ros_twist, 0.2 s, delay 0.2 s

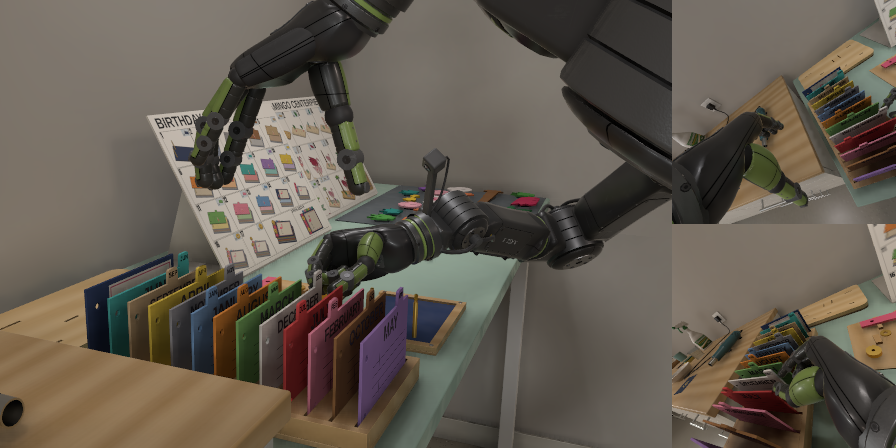R 490 19 74, 13 93 -34, 99 -14 0, 1, tips 15 35 124, 16 58 125, 6 44 74, -10 40 66, -22 39 60. L 457 240 240, 0 0 -100, -100 0 0, 96, tips 15 12 123, 21 -106 124, 4 -106 125, -13 -107 122, -28 -104 102. Base. Camera 261 763 331, 27 -93 -23, -96 -29 2

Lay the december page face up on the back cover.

right_twist: {linear: {x: 0.002, y: 0.010, z: -0.002}, angular: {x: 0.00, y: 0.00, z: 0.00}}
right_gripper: {position: 0.000}
right_thumb: {thumb_x: 0.000, thumb_y: 0.025, thumb_z: 0.000}
right_index: {index_x: 0.002, index_y: -0.018, index_z: 0.005}
right_middle: {middle_x: 0.000, middle_y: 0.000, middle_z: 0.000}
right_ring: {ring_x: 0.000, ring_y: 0.000, ring_z: 0.000}
right_little: {little_x: 0.000, little_y: 0.000, little_z: 0.000}
left_twist: {linear: {x: 0.000, y: 0.000, z: 0.000}, angular: {x: 0.00, y: 0.00, z: 0.00}}
left_gripper: {position: 0.096}
left_thumb: {thumb_x: 0.000, thumb_y: 0.000, thumb_z: 0.000}
left_index: {index_x: 0.000, index_y: 0.000, index_z: 0.000}
left_middle: {middle_x: 0.000, middle_y: 0.000, middle_z: 0.000}
left_ring: {ring_x: 0.000, ring_y: 0.000, ring_z: 0.000}
left_little: {little_x: 0.000, little_y: 0.000, little_z: 0.000}
cmd_vel: {linear: {x: 0.000, y: 0.000}, angular: {z: 0.00}}
